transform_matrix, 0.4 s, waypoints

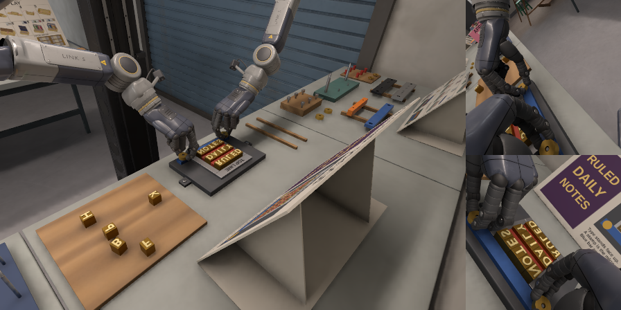R 308 -77 891, 7 5 -100, 92 39 8, 11, tips 16 35 124, 24 57 124, 7 66 127, -10 43 56, -22 42 51. L 315 77 890, -1 -9 -100, 13 99 -9, 15, tips 17 -32 123, 24 -63 125, 5 -62 124, -11 -43 56, -22 -42 51. Base. Camera 771 -430 1305, -51 62 -59, 75 66 5
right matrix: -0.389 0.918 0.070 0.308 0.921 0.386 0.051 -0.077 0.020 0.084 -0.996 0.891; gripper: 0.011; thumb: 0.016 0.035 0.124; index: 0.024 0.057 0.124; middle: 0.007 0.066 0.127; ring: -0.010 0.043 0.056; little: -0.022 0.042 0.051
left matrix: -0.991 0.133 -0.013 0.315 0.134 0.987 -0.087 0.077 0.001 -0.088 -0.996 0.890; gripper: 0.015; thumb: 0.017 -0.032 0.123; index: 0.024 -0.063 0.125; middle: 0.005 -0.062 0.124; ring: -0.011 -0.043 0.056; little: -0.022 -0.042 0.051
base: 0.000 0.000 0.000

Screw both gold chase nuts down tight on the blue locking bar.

right matrix: -0.148 0.986 0.077 0.310 0.989 0.147 0.023 -0.080 0.011 0.079 -0.997 0.891; gripper: 0.000; thumb: 0.017 0.057 0.115; index: 0.022 0.047 0.120; middle: 0.005 0.040 0.115; ring: -0.011 0.043 0.056
left matrix: -0.926 0.375 -0.039 0.316 0.377 0.923 -0.084 0.076 0.005 -0.092 -0.996 0.890; gripper: 0.000; thumb: 0.016 -0.047 0.118; index: 0.022 -0.053 0.122; middle: 0.005 -0.056 0.122
